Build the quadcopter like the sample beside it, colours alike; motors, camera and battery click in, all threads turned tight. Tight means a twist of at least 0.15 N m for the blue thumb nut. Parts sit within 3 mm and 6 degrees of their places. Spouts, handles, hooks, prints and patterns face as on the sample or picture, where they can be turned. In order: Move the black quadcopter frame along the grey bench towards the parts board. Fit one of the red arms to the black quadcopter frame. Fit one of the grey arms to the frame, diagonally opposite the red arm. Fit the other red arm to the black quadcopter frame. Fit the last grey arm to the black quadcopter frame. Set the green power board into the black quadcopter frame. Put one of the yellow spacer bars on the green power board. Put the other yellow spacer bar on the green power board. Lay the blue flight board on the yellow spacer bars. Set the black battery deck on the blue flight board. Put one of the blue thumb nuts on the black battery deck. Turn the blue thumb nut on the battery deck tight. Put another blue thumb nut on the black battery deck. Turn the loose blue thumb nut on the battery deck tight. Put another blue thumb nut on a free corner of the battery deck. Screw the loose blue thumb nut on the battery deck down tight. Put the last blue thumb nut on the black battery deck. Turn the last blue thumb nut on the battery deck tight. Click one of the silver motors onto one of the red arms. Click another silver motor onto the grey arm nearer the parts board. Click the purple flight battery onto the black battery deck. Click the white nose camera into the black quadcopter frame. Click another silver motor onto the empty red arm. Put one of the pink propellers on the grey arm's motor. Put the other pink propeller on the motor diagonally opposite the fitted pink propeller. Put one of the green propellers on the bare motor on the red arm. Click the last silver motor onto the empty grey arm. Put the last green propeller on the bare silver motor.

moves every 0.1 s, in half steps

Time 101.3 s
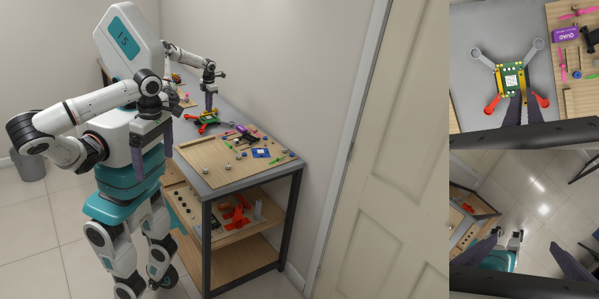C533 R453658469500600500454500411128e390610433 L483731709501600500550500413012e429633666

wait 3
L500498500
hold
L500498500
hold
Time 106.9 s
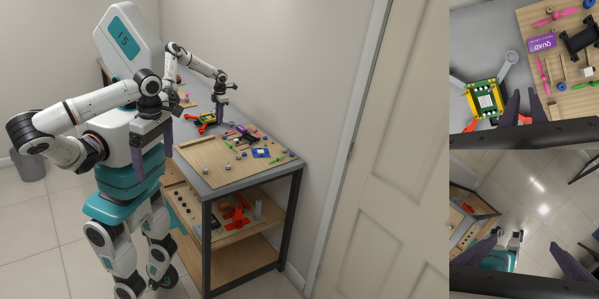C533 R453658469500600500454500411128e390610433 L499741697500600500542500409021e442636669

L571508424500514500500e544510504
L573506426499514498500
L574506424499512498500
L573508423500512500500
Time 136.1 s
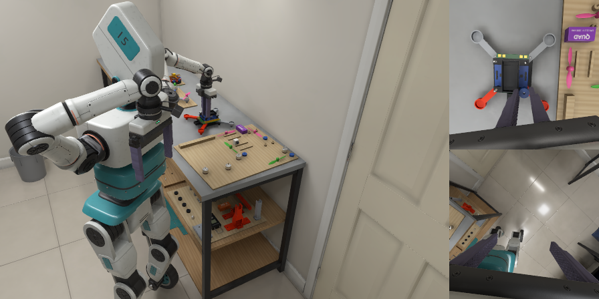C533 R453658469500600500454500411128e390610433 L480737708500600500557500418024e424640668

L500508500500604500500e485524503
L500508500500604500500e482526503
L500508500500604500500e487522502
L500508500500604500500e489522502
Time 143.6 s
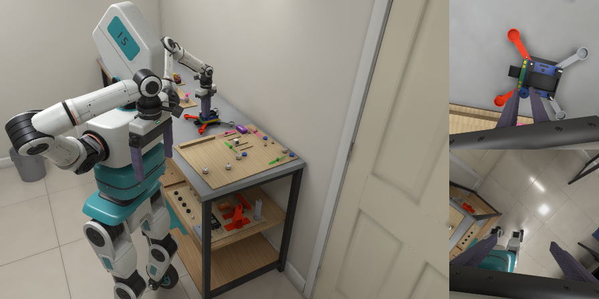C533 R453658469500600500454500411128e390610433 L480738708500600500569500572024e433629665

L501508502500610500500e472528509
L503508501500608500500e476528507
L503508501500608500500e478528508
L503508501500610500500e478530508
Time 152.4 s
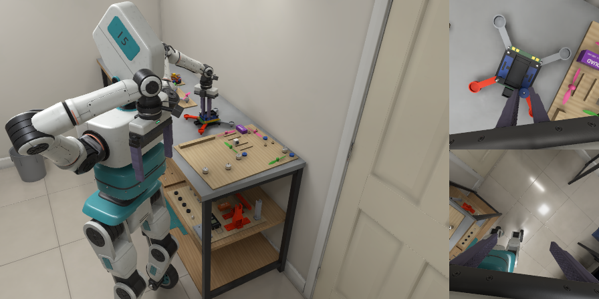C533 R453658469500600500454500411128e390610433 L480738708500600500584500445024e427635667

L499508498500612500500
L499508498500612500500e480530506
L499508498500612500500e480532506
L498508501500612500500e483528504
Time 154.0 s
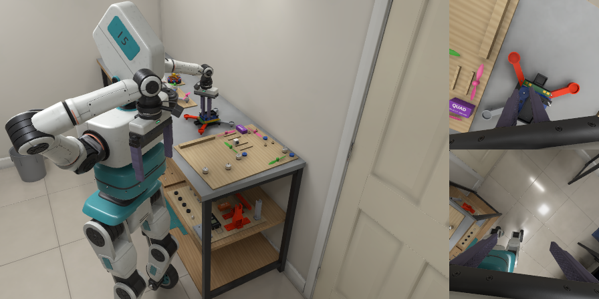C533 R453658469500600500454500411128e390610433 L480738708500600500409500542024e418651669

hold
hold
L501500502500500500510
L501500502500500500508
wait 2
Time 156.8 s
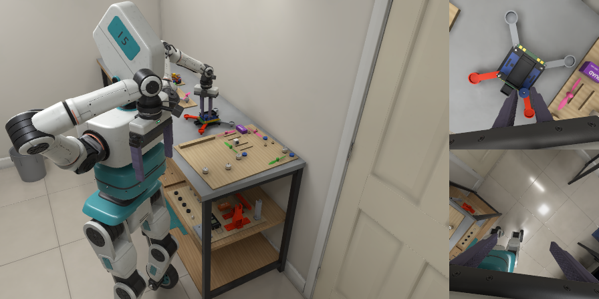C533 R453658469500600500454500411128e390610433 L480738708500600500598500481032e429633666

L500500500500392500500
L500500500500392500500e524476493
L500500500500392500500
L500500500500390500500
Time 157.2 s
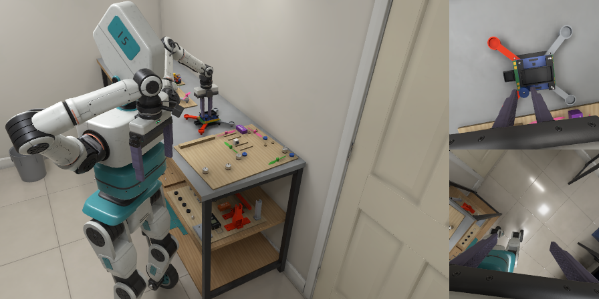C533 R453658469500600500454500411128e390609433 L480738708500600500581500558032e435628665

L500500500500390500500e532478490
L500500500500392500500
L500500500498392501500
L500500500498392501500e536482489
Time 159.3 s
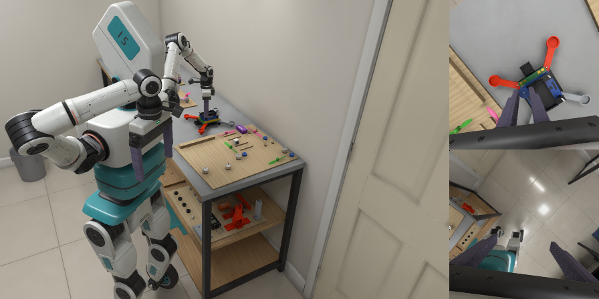C533 R453658469500600500454500411128e390609433 L480738708500600500501500600024e447621662

L500508500500610500500e459522514
L500508500500612500500e456526513
L500508500500612500500e460526513
L500508500500612500500e465526512
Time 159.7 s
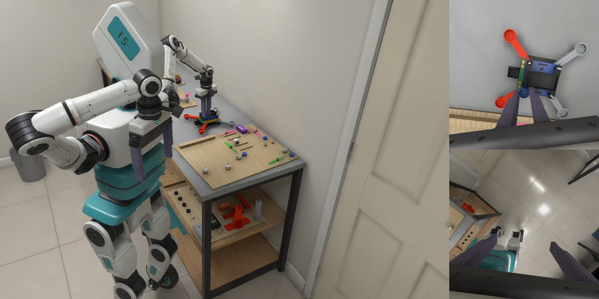C533 R453658469500600500454500411128e390610433 L480738708500600500567500574024e439626664

L500508500500612500500e466526511
L500508500500612500500e468528510
L500508500500612500500e471528510
L500508500500610500500e472528509
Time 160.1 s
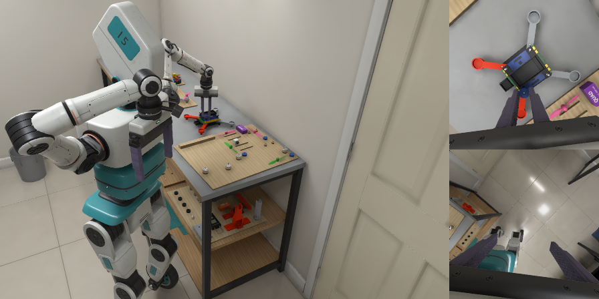C533 R453658469500600500454500411128e390610433 L480738708500600500600500501024e432631666

L500508500500610500500e474528508
L500508500500612500500e476530507
L500508500500612500500
L500508500500612500500
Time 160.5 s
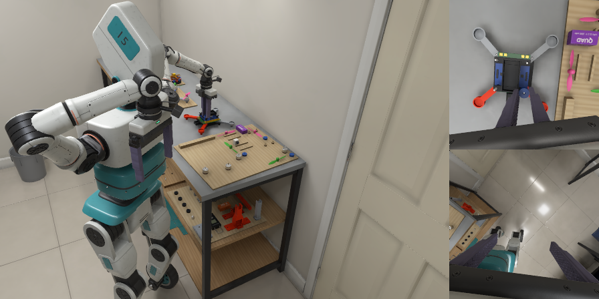C533 R453658469500600500454500411128e390610433 L480738708500600500561500421024e427636667

L500508500500612500500
L500508500500612500500e485528506
L500508500500610500500e485530506
L500508500500610500500e486528505
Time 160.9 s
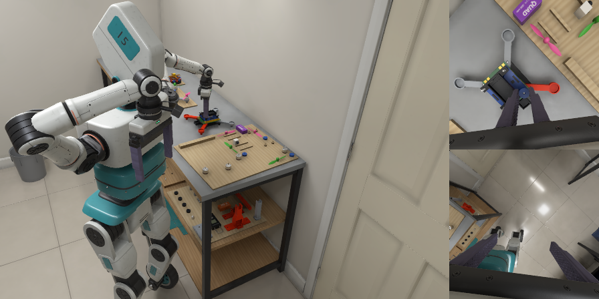C533 R453658469500600500454500411128e390610433 L480738708500600500483500401024e423642668

L502508499500612500500e488524504
L502508499500612500500e491524504
L500508500500612500500e492520503
L500508500500612500500e492522503
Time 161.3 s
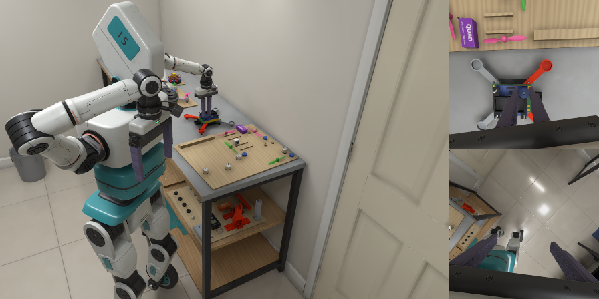C533 R453658469500600500454500411128e390610433 L480738708500600500416500446024e421646669

L500508500500612500500e488522501
L500508500500610500500e491520501
L500508500500606500500e493514500
L500504500500582500500e496512501
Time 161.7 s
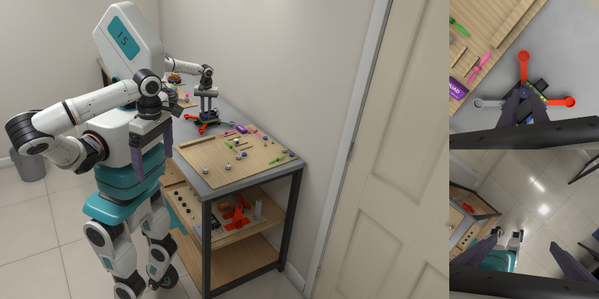C533 R453658469500600500454500411128e390610433 L480738708500600500402500521024e419649669

L500500500500554500500
L500500500500528500500
hold
hold
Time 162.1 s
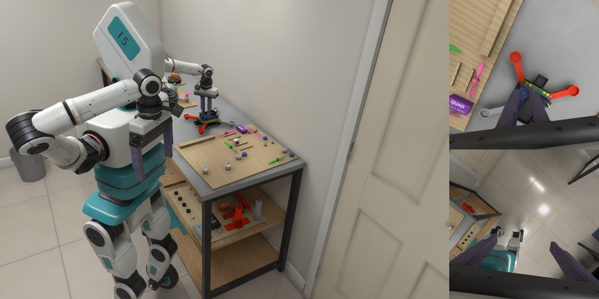C533 R453658469500600500454500411128e390610433 L480738708500600500407500538024e419650669

L500500500500500500510
L500500500500500500508
hold
hold
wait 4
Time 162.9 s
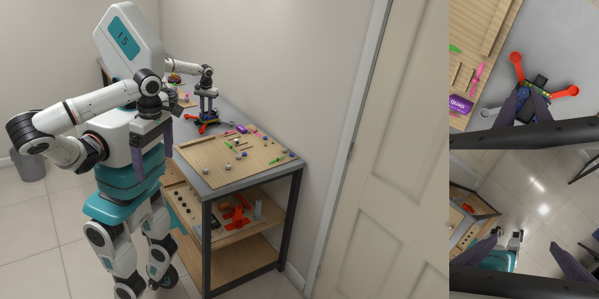C533 R453658469500600500454500411128e390610433 L480738708500600500407500538032e419650669

L500498500500454500500
L500498500500408500500
L502498499500392500500e504488499
L500500500500392500500
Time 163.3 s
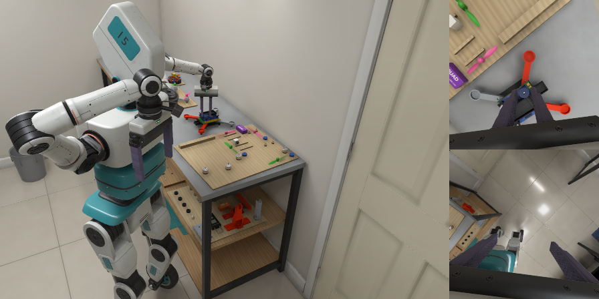C533 R453658469500600500454500411128e390610433 L480738708500600500400500495032e420648669

L500500500500392500500
L500500500500390500500
L500500500500390500500e506486498
L501500502500390500500
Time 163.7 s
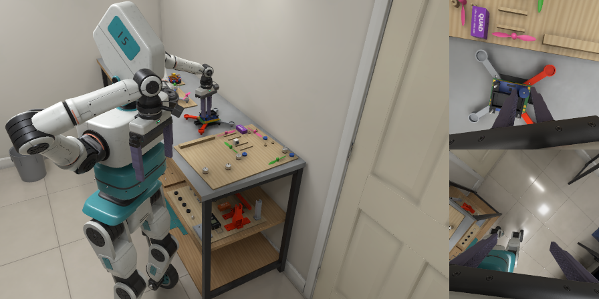C533 R453658469500600500454500411128e390610433 L480738708500600500444500417032e421644668

L500500500500390500500
L500500500500392500500
L500500500500392500500
L500500500502392499500e512480496
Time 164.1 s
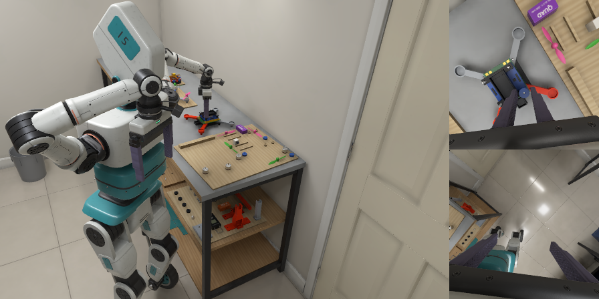C533 R453658469500600500454500411128e390610433 L480738708500600500523500403032e425639668

L500500500502390499500
L500500500500390500500
L500500500500392500500e519478496
L500500500500392500500
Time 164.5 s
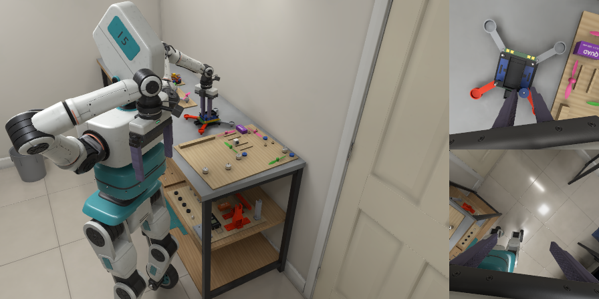C533 R453658469500600500454500411128e390610433 L480738708500600500587500450032e428634667

L500500500500390500500
L500500500500390500500
L500500500500392500500e524478493
L500500500500392500500
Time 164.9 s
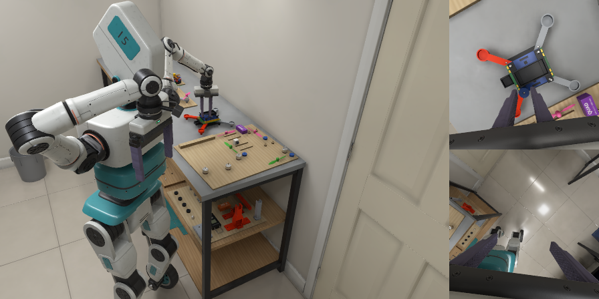C533 R453658469500600500454500411128e390610433 L480738708500600500595500530032e434629665

L500500500500390500500
L500500500500390500500
L500500500500392500500e532482490
L500500500500392500500
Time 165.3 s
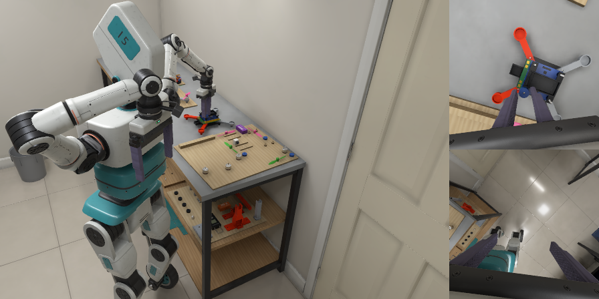C533 R453658469500600500454500411128e390610433 L480738708500600500543500590032e441624663

L500500500500392500500
L500500500500392500500
L500502500500392500500e536488489
L502502499499398498500e545488488
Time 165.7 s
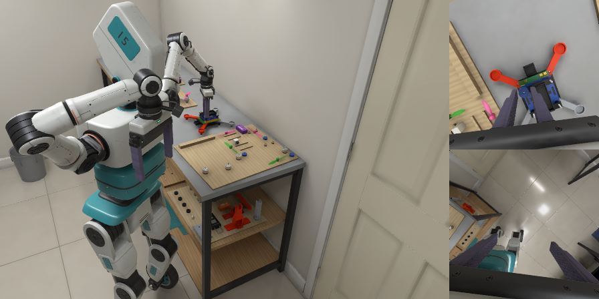C533 R453658469500600500454500411128e390610433 L480738708500600500463500593032e450620660

L500502500499436498500
hold
hold
hold
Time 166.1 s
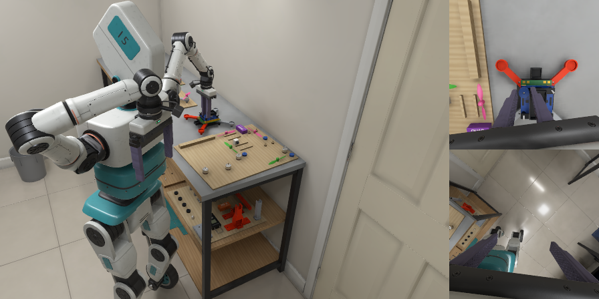C533 R453658469500600500454500411128e390609433 L480738708500600500438500579032e455619659

L500500500500500500468
hold
hold
hold
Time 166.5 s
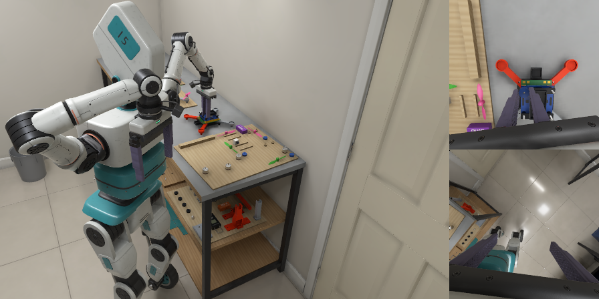C533 R453658469500600500454500411128e390609433 L480738708501600500438500579024e455619659

hold
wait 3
L499504498500518500500
L499508498500538500500
L499510498500566500500
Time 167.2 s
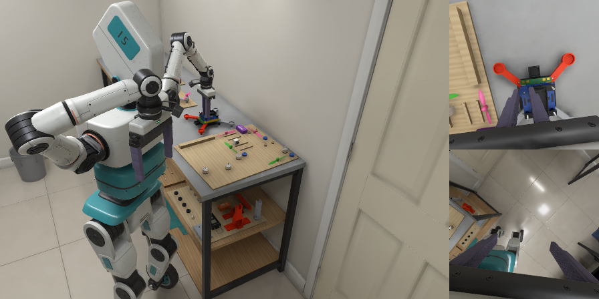C533 R453658469500600500454500411128e390609433 L480738708501600500455500589024e453620660

L499510498500590500500
L499510498501602502500
L499510498501604502500e460518513
L499510498500604500500
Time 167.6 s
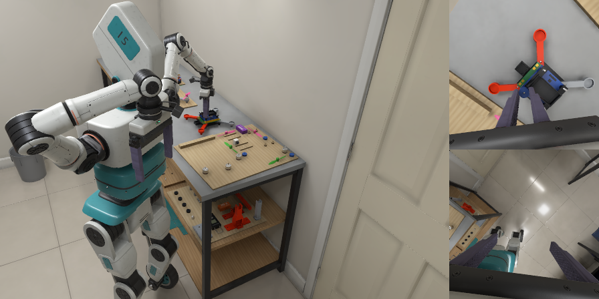C533 R453658469500600500454500411128e390610433 L480738708500600500527500596024e446622662

L499510498500604500500
L500510500500604500500
L500510500500604500500
L500510500500604500500e464526511
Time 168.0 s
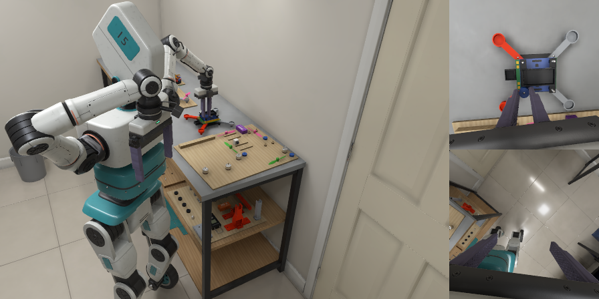C533 R453658469500600500454500411128e390610433 L480738708500600500581500558024e439626664

L500510500500606500500e464528511
L500510500500606500500e468528510
L500510500500604500500
L500510500500604500500
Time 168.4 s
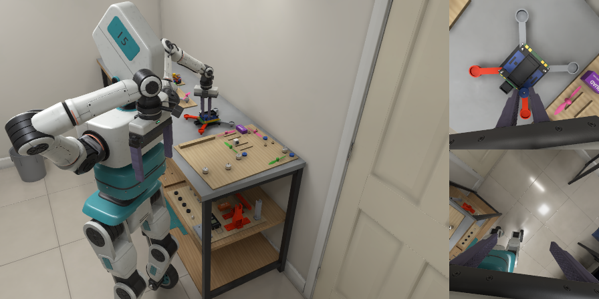C533 R453658469500600500454500411128e390610433 L480738708500600500597500475024e432631666

L500510500500604500500
L500510500500604500500
L500510500500604500500e476530507
L500510500500604500500e476532507
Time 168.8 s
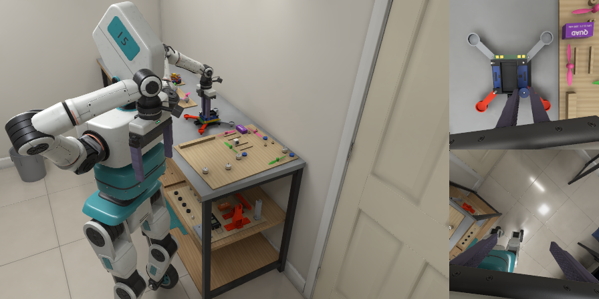C533 R453658469500600500454500411128e390610433 L480738708500600500552500415024e427636667

L500510500500606500500e482526505
L500510500500606500500e485526506
L500510500500604500500e486526505
L500510500500604500500e489526505
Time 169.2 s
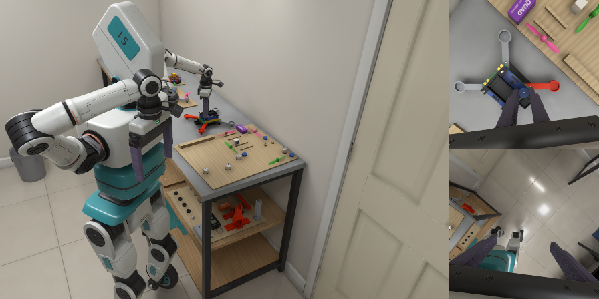C533 R453658469500600500454500411128e390610433 L480738708500600500478500403024e423641668

L502510499500602500500e488524504
L502510499500590500500e492518503
L502510499500576500500e494516502
L502510499500560500500e498516504
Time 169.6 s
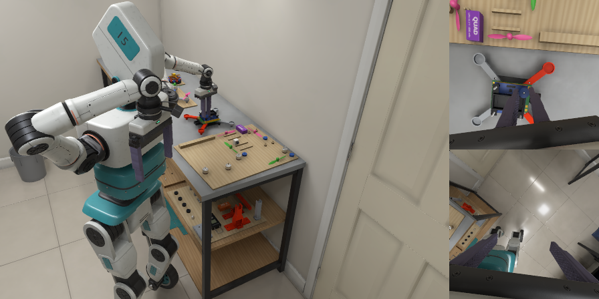C533 R453658469500600500454500411128e390610433 L480738708500600500426500433024e421645669

L502510499500548500500
L502510499500540500500
L502510499500532500500
L502508499498520501500
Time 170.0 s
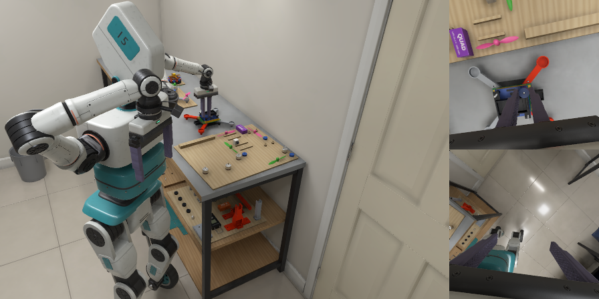C533 R453658469500600500454500411128e390610433 L480738708500600501412500452024e421646669

hold
hold
L500504500
L500502500
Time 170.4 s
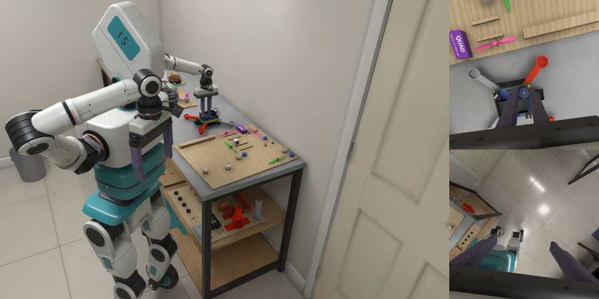C533 R453658469500600500454500411128e390610433 L480738708500600500412500453024e421646669

L500500500500502500500
hold
hold
L500500500500500500515
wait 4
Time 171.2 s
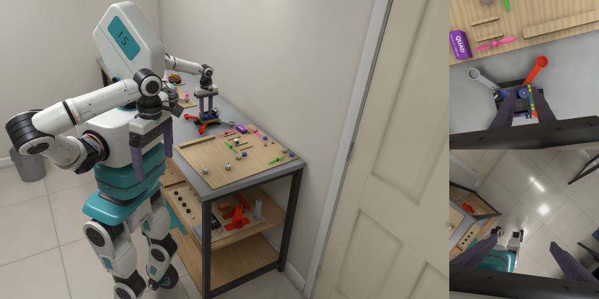C533 R453658469500600500454500411128e390610433 L480738708500600500412500453038e421646669

hold
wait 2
L502490499500502500500
L507478495500504500500
L525472483500510500500
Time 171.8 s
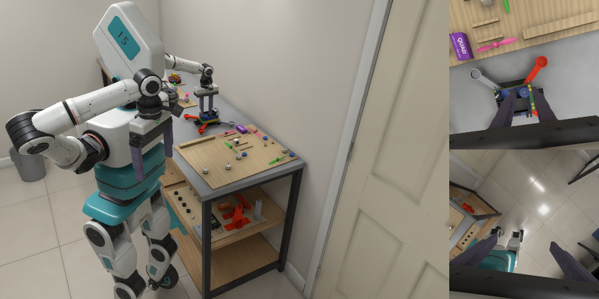C533 R453658469500600500454500411128e390610433 L480737708500600500411500454039e421645668

L546474468503520501500
L567486456503530501500e535494508
L580500447503536501500e545506513
L587508443504536502500e553510514
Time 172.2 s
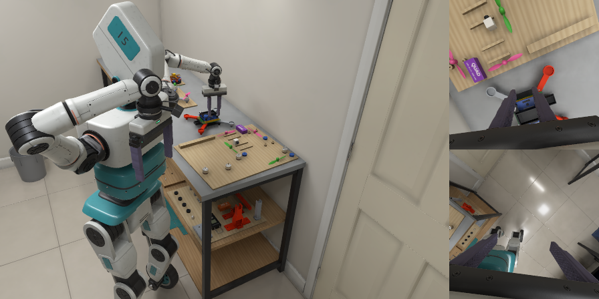C533 R453658469500600500454500411128e390610433 L494733699500600502403500474039e427644670

L587508443504536502500
L587508443503538501500
L587506443503538498500
L585506444503538498500
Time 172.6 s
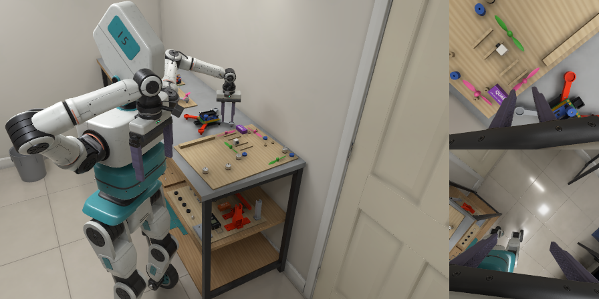C533 R453658469500600500454500411128e390609433 L513734686500600505400500502039e441646672

L587506443504538499500e566526503
L587508443504538499500
L587508443503538498500
L585506444503536498500
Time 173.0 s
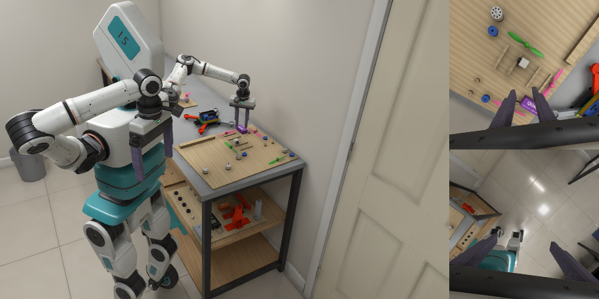C533 R453658469500600500454500411128e390610433 L529736675502600507404500527039e457651672

L587506443503536498500
L589508443503538498500
L588508444503538498500
L587506443505536497500
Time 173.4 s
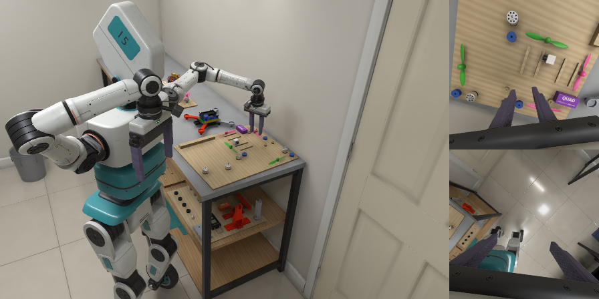C533 R453658469500600500454500411128e390610433 L551737661505599509417500556039e474659668

L587506443504536495500
L588506441502538496500
L588506441502538496500
L588506441504538495500
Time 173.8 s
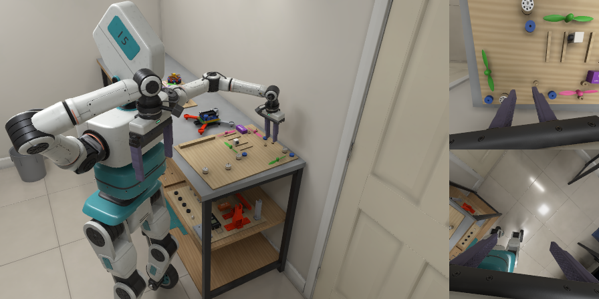C533 R453658469500600500454500411128e390610433 L567739650509599508434500575039e490668658

L585506444504536495500
L576506448502532496500e558518440
L566504455502528496500e547508445
L551502468502522496500
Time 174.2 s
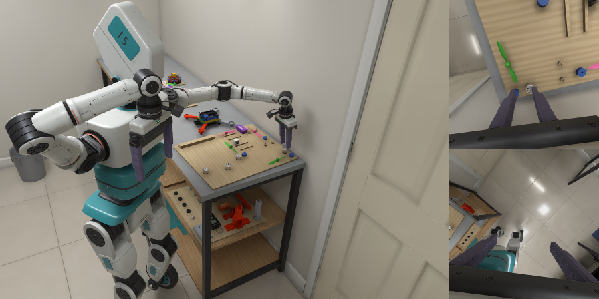C533 R453658469500600500454500411128e390610433 L586740636514599507457500590039e503672645

L536502478501514497500
L521502488501508497500
L511502495501504497500
hold
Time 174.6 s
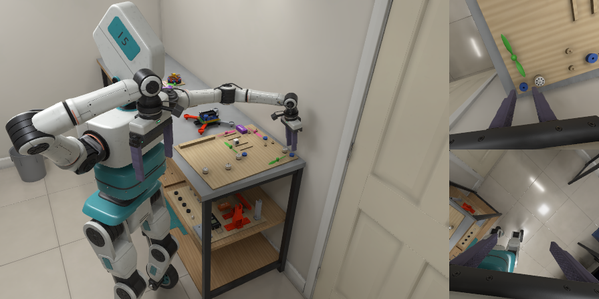C533 R453658469500600500454500411128e390610433 L592740633516599506465500593039e507673640

L502500499
hold
hold
L500500500500500500497
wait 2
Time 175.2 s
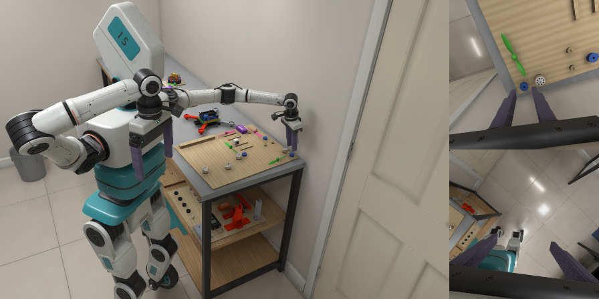C533 R453658469500600500454500411128e390610433 L592740633516599506465500593039e507673640

L501508502500504500500
L501518502500506500500
L504532502
L506540501500502500500
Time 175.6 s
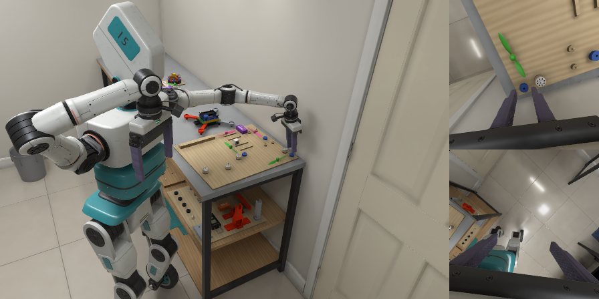C533 R453658469500600500454500411128e390610433 L592744633516599506467500594036e507675639

L506536501
L504526502500502500500
L503516501
L502508499
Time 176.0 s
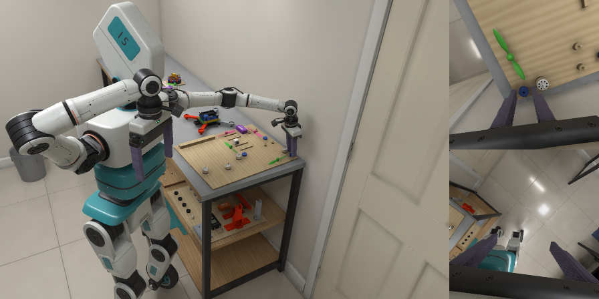C533 R453658469500600500454500411128e390610433 L593750634516599505468500595036e508677637

L502504499
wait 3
L500500500500500500464
hold
hold
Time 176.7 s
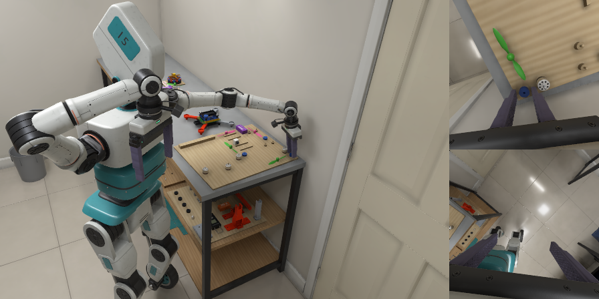C533 R453658469500600500454500411128e390610433 L594751633516599505468500595036e508677637

hold
hold
hold
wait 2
L500488500
